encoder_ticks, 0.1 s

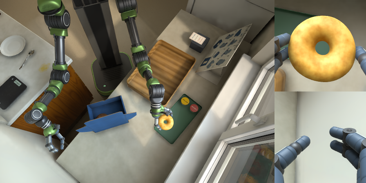R joints 25 43 75 39 -93 -4, 824 -413 1011, 96 14 -24, 28 -50 82, 30, tips 0 -24 146, 12 22 147, -12 22 146. L joints 1 48 74 16 -72 115, 844 249 975, 46 35 -82, 60 -80 0, 94, tips 0 60 146, 12 -51 147, -12 -51 147. Torso joints 498. Base. Camera 1046 45 2120, -36 8 -93, 28 96 -3
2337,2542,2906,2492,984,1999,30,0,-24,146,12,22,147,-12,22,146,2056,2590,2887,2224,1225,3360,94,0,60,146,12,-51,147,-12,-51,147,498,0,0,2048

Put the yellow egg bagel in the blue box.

2337,2542,2906,2491,984,2000,29,0,-24,146,12,22,147,-12,22,146,2016,2570,3032,2173,1113,3435,79,0,54,147,12,-46,148,-12,-46,147,498,0,0,2048
